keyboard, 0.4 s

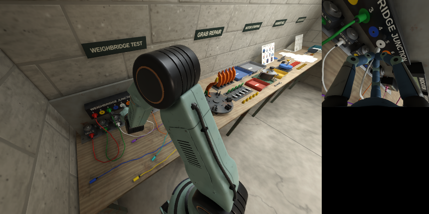R -240 508 502, -46 41 78, 65 -45 62, 2, tips 0 -10 147, 6 3 145, -8 7 147. Base. Camera 1567, 0 69 72, 100 0 0

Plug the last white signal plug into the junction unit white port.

> a10 w17 e1 x2
